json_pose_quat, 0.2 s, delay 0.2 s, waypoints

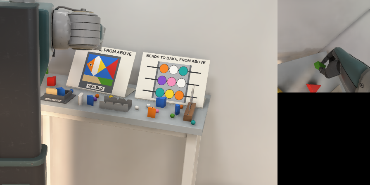R 762 24 81, 0 1 -100, 94 33 0, 4, tips 15 32 124, 16 57 126, 6 45 63, -10 42 56, -22 41 51. Base. Camera -1081 -189 606, 94 -12 -33, -11 -99 6
{"arm": {"position": [0.762, 0.024, 0.081], "rotation": [0.003, -0.578, -0.816, -0.003], "gripper": 0.004, "thumb": [0.015, 0.032, 0.124], "index": [0.016, 0.057, 0.126], "middle": [0.006, 0.045, 0.063], "ring": [-0.010, 0.042, 0.056], "little": [-0.022, 0.041, 0.051]}, "base": [0.000, 0.000, 0.000]}

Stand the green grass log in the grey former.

{"arm": {"position": [0.690, -0.005, 0.105], "rotation": [0.004, -0.661, -0.751, -0.003], "gripper": 0.000, "thumb": [0.016, 0.044, 0.121], "index": [0.018, 0.046, 0.122], "little": [-0.021, 0.040, 0.051]}, "base": [0.000, -0.001, -0.001]}
